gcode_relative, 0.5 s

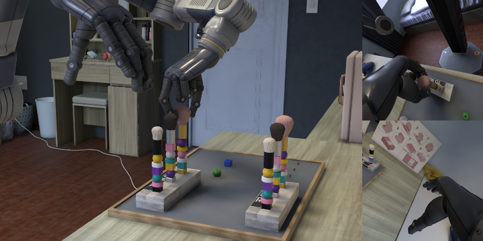R 461 -245 1097, 0 0 -100, 100 0 0, 96, tips 15 -12 123, 21 106 124, 4 106 125, -13 107 122, -28 104 102. L 418 136 976, 0 0 -100, 70 71 0, 26, tips 15 -26 124, 24 -67 125, 6 -67 125, -10 -43 56, -22 -42 51. Base. Camera 822 -856 1198, -37 90 -22, 92 38 1

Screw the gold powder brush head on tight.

T1 G91 G1 X-0.5 Y0.2 Z0.3
T2 G91 G1 X0.0 Y0.4 Z0.0 A-0.1 B0.1 C-1.6 S10.8
